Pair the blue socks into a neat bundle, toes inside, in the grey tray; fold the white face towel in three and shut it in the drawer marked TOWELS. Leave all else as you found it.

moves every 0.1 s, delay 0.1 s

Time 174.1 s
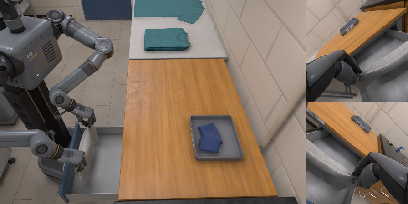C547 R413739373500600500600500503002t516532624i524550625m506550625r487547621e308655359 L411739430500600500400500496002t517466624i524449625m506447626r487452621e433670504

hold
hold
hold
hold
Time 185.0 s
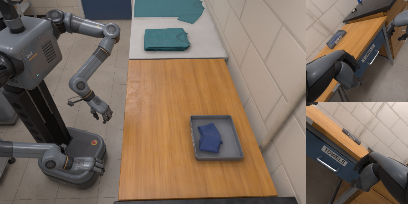C547 R431755375540592502592460503028t517524624i526569625m506569625r485569621e305695377 L428734436495600502407495536029t517476623i526431625m506431624r485431621e441661526

hold
hold
hold
hold
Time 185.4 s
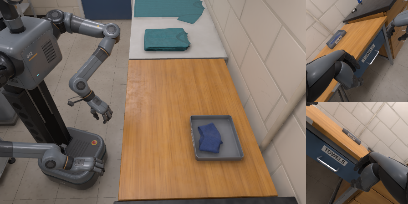C547 R431755375540592502592460502028t517524624i526569625m506569625r485569621e305695377 L428734436495600502407495536029t517476623i526431625m506431624r485431621e441661526

hold
hold
L500500500
hold
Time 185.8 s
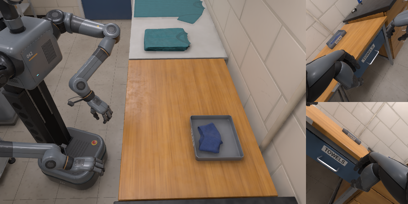C547 R431755375540592502592460502028t517524624i526569625m506569625r485569621e305695377 L428734436495600502407495536029t517476623i526431625m506431624r485431621e441661526

hold
hold
hold
R500500500
done
